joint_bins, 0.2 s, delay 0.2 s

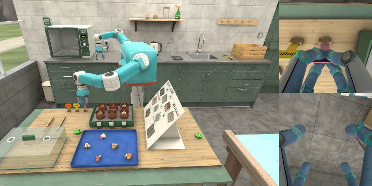R joints 73 101 -62 127 107 -88 -6, 327 -394 245, 0 -1 -100, 64 77 0, 80, tips 0 -46 123, 46 0 123, 0 47 123, -47 0 123. L joints 63 60 -66 101 -98 84 -92, 459 282 83, -1 0 -100, -81 -58 1, 1, tips 0 7 123, 7 0 123, 0 -8 123, -8 0 123. Torso joints 535. Base. Camera 307 1380 692, -21 -87 -45, -97 22 2

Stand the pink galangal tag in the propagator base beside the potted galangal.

128 128 128 128 128 128 128 161 128 128 128 128 128 128 128 128 128 128 128 128 132 140 136 139 139 137 163 0 128 128 128 128 128 128 128 128 128 128 128 128 128 128 128 128
